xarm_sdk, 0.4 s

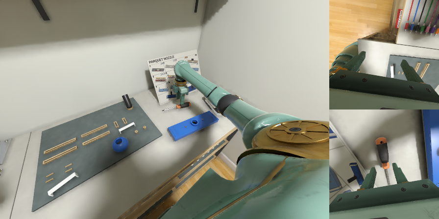R 538 -463 68, -2 -5 -100, -95 31 0, 46. L 409 352 161, 1 0 -100, 99 -15 0, 100. Base. Head -37 44. Camera 155 -53 521, 57 -43 -70, -60 -80 0
right.set_servo_cartesian([538.4, -463.0, 67.9, 179.8, -3.2, -108.0])
right.set_gripper_position(358)
left.set_servo_cartesian([408.7, 352.2, 161.4, 179.7, -0.2, 81.3])
left.set_gripper_position(776)
base.move(0.0, 0.0, 0.0)
head.move(-36.8, 44.2)

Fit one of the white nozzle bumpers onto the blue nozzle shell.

right.set_servo_cartesian([538.1, -460.9, 69.4, 179.9, -3.4, -108.0])
left.set_servo_cartesian([408.6, 354.6, 160.8, 179.6, 0.0, 81.3])
base.move(0.3, 89.4, 5.5)
